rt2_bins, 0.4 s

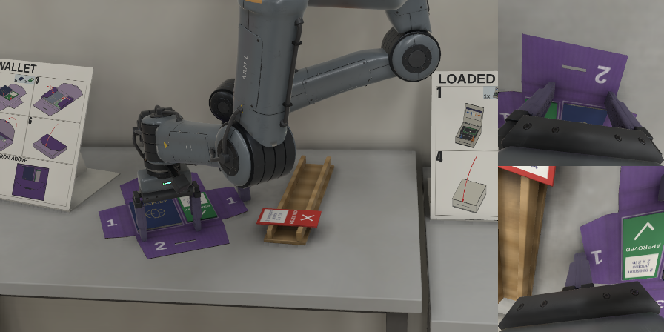R 296 -147 814, -5 -5 -100, 78 63 -7, 0. L 376 28 813, 0 0 -100, 78 63 0, 94. Base. Camera -360 1237 1585, 38 -82 -42, -92 -39 -6

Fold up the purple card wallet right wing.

0 133 132 144 134 123 128 254 128 128 128 128 128 128 0 128 128 128
